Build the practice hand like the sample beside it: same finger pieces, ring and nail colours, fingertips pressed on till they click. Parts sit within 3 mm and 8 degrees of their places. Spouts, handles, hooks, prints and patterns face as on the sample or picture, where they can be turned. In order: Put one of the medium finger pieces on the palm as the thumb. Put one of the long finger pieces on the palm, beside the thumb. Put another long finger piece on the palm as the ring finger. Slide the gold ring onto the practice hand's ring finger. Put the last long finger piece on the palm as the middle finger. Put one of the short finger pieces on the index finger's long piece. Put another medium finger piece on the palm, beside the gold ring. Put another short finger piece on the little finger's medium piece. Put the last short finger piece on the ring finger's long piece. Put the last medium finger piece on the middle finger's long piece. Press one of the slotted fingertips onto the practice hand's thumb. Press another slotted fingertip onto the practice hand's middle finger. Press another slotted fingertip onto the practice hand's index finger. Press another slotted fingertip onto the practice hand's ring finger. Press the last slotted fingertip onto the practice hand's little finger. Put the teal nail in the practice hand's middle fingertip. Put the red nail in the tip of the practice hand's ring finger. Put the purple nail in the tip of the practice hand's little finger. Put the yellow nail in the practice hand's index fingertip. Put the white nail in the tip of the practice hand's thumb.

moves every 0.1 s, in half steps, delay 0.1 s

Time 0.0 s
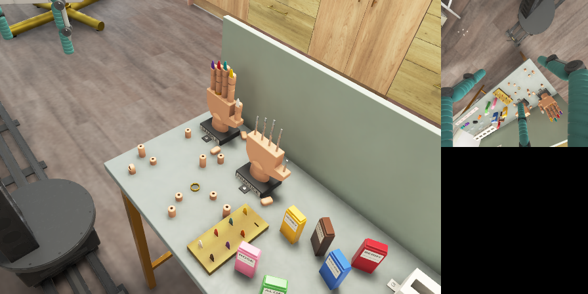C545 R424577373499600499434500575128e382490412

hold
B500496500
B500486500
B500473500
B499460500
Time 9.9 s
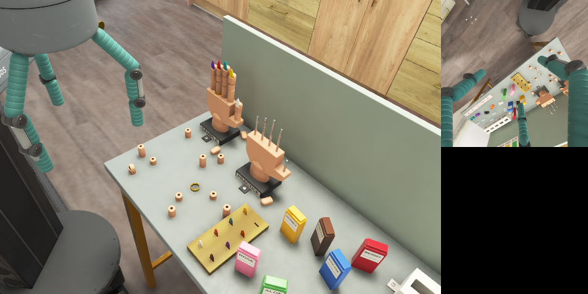C545 R461580333499600500431500572128e413488361

R540566570500458500500
R539568572501458499500
R539566572501458499500
R538564571500458497500
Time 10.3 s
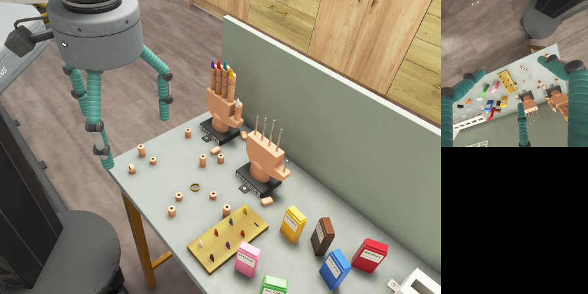C545 R469594347499600500413499549128e422490363

R534558564500462497500
R529548552501470499500
R521532535501480499500
R513518520501486499500
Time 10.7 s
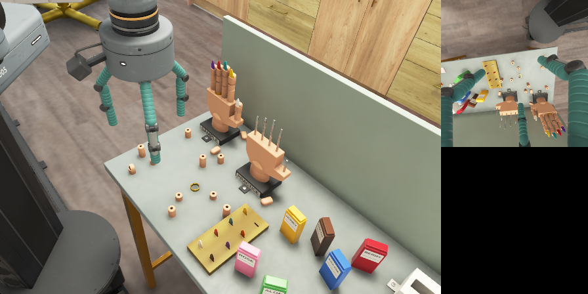C545 R477606361499600500403499523128e434493368

R504508510
hold
hold
hold
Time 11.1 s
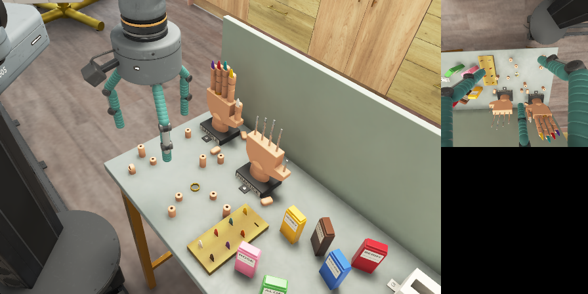C545 R479609364499600500401499516128e437494369

hold
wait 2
R509510510499498499460
R519524523499494499460
R532542541499490499460
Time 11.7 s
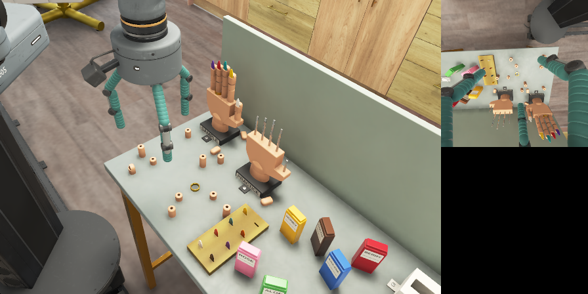C545 R479610364500600500401500516127e438494369

R544556554500486497460
R550564560500484497460
R550564563500484497460
R551564564499484496460
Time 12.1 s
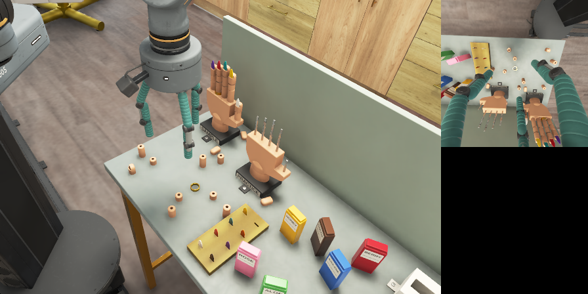C545 R488621375501600500400501506096e451500375

R551564564499484496460
R551564564500484497460
R551564562500484497460
R546560556499486496467
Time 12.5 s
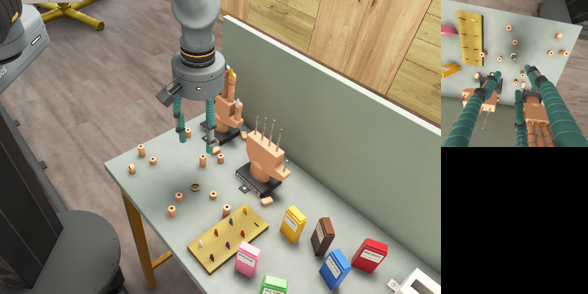C545 R499635389502600499400502494060e466512386

R542556551499488496500
R532546541500490497500
R524536529500492497500
R519532521500494497500
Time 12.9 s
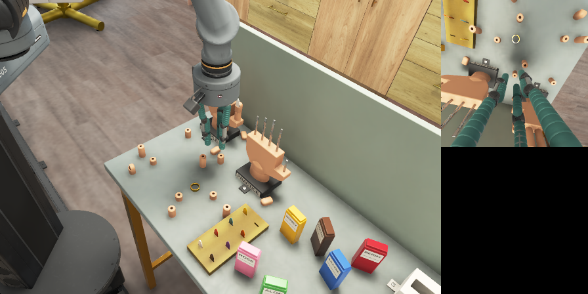C545 R508648400503600499401503485027e475523395

R515532516500496497500
R509528510
R503522503
R499512499
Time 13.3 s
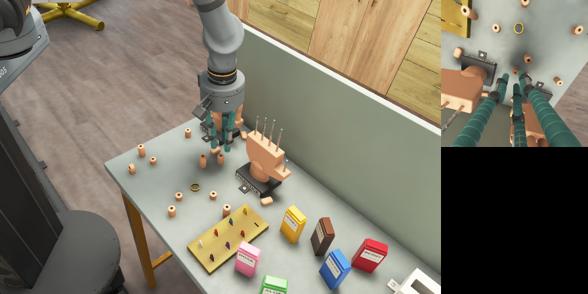C545 R511655404504600499402504481027e479530399

hold
hold
R500500500
hold
hold
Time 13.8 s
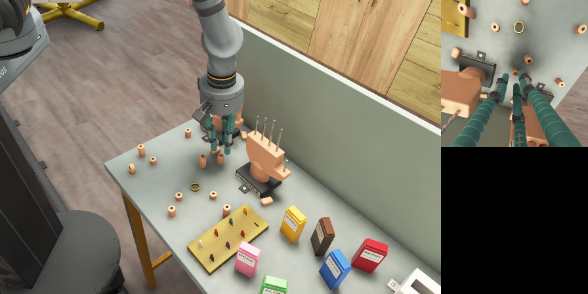C545 R511656404505600499402505482027e479531399

hold
R500512500
R497522500
R500530500
R501530501
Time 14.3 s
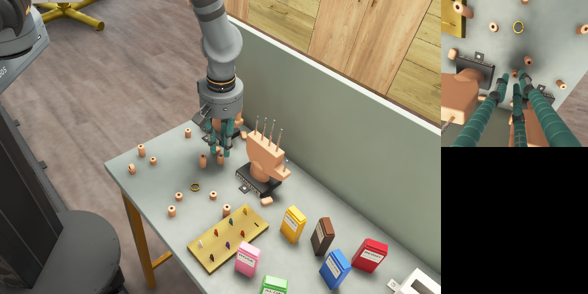C545 R511659404505600499402504481027e480533399

R500526500
R500520500
R500510500
hold
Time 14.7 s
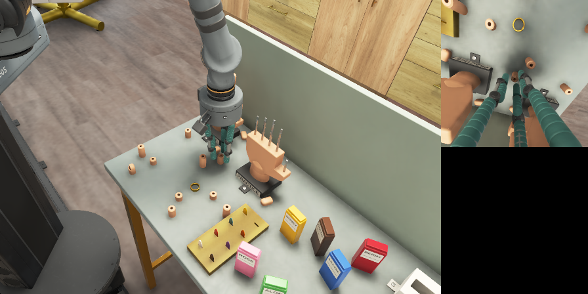C545 R511665404505600499402504482027e482538399

hold
R500500500500500500485
hold
hold
hold
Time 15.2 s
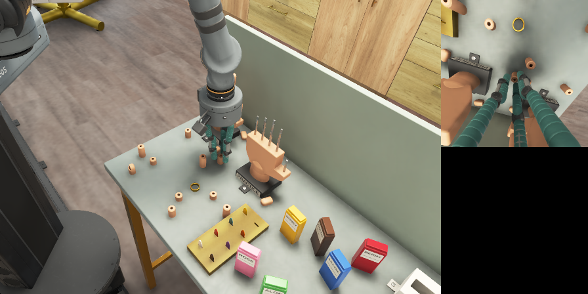C545 R511665404505600499402504482018e482538399

hold
hold
R500500500500500500494
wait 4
R500482500
R502460496
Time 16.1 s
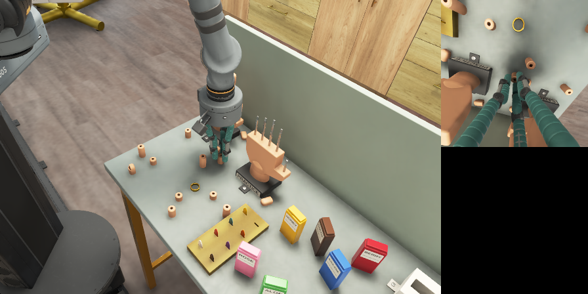C545 R511664404505600499402504482016e482538399

R506432486
R514414474
R526412454
R537424439
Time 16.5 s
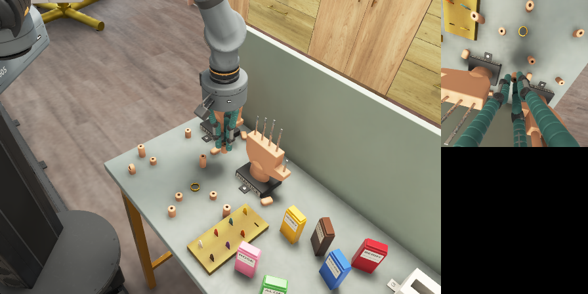C545 R513649400505600499402505482016e478527396

R544436427
R549444420
R552450417
R554452420
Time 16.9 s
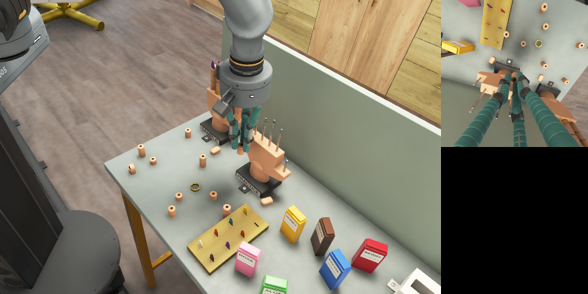C545 R523635384504600499402504482016e475522385

R561456430
R567460446
R567476482
R563490515
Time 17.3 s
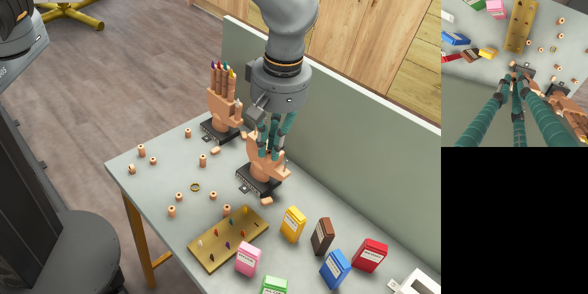C545 R536625370504600499402504482016e478527377

R555504533
R541512533
R523520519
R511520506
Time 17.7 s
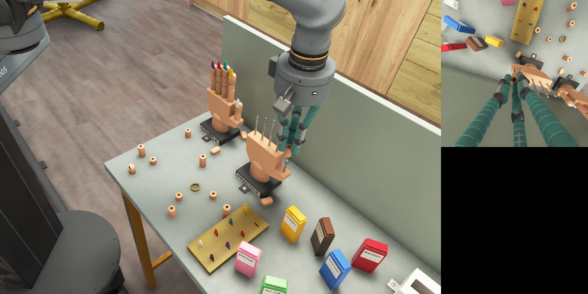C545 R546627376504600498402504482016e485540382

R506514500
hold
R500500500
hold
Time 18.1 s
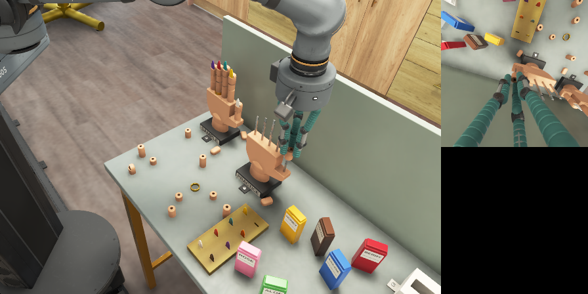C545 R547629376505600498402504482016e486543382

hold
hold
hold
R500502500
R497506500
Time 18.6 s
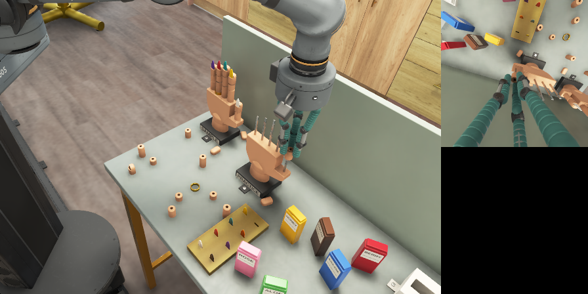C545 R547629376505600498402504482016e486543382

R497508500499500499500
R499510501
R500510503
R500510500
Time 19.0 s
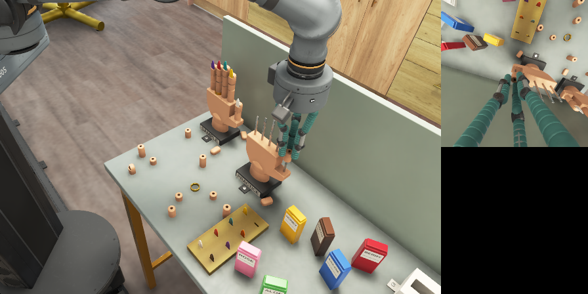C545 R546631376505600498402505482016e486542382

R500510500
R500510500
R500510500
R500510500
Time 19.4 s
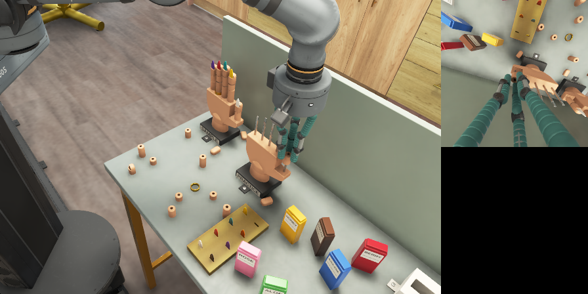C545 R546633376505600498402505482016e486543382

R500508500
hold
hold
hold
R500512500
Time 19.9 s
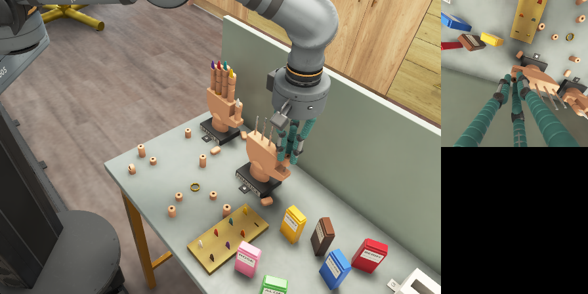C545 R546635376505600498402505482016e486544382

R500526500
R500530500
R500522500500500500510
R500512500500500500505
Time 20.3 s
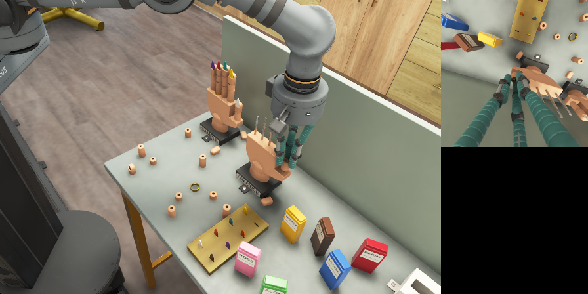C545 R546639376505600498402505482016e487546382

hold
hold
hold
hold
